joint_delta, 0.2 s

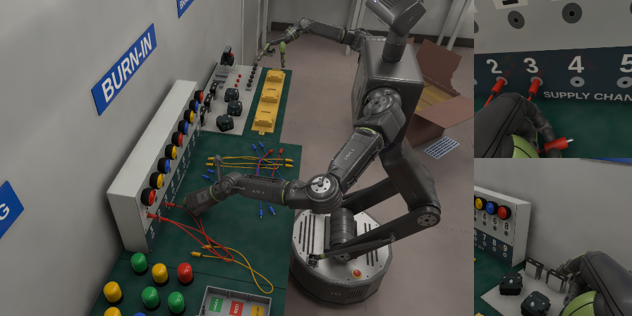R joints -4 70 16 110 106 -52 -2, 447 -325 235, 13 55 -83, 92 25 31, 72, tips 15 -12 123, 16 105 124, 6 44 75, -10 40 66, -21 39 60. L joints 53 57 -70 76 52 -33 69, 609 375 18, 21 -37 -90, -87 -49 -1, 0, tips 18 -35 106, 19 -56 108, 6 -45 63, -10 -43 56, -22 -41 51. Torso joints 404. Base. Camera 300 1200 1030, 14 -73 -67, -98 -20 1

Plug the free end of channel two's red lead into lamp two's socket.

R500500499500500500500499t500500500i500500500m500500500r500500500l500500500 L501511519536460461561499t501493496i501508496m500500499r499499499l500499499 B500500500
